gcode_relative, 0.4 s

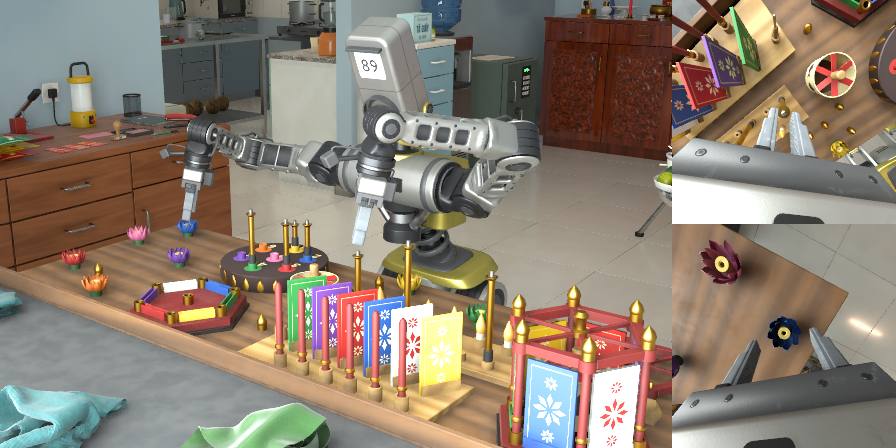R 327 -452 66, 14 -15 -98, -73 -68 0, 70. L 503 275 193, 15 -15 -98, -73 -68 0, 17. Base. Camera 1665 1308 680, -70 -66 -29, -68 73 -1

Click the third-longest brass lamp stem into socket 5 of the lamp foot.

T2 G91 G1 X2.0 Y-2.9 Z-18.9
